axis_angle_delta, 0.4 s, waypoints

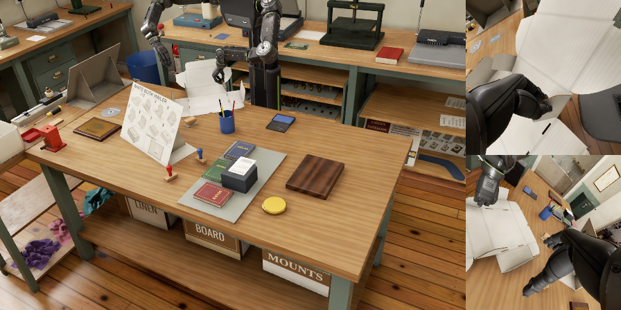R 560 -186 246, 0 0 -100, 17 99 0, 81, tips 13 -10 103, 18 89 104, 3 89 106, -10 90 102, -24 88 86. L 310 5 76, -30 20 -93, -49 81 33, 0, tips 15 -34 104, 18 -44 106, 6 -42 104, -10 -40 101, -24 -40 92. Base. Camera 1925 1622 1155, -58 -57 -58, -66 75 -7

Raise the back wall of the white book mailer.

right position: 0.0 0.0 0.0; thumb: 0.0 0.0 0.0; index: -0.1 0.0 0.0; middle: 0.0 0.0 0.0; ring: 0.0 0.0 0.0; little: 0.1 -0.1 0.0
left position: -0.3 -9.6 -0.2; rotation: 0.03 0.21 0.98 30.6; thumb: 0.2 -3.3 -2.0; index: -0.3 1.7 -0.8; middle: -0.1 1.2 -0.7; ring: 0.0 0.2 -0.1; little: 0.0 0.0 0.0
base: 0.0 0.0 0.0
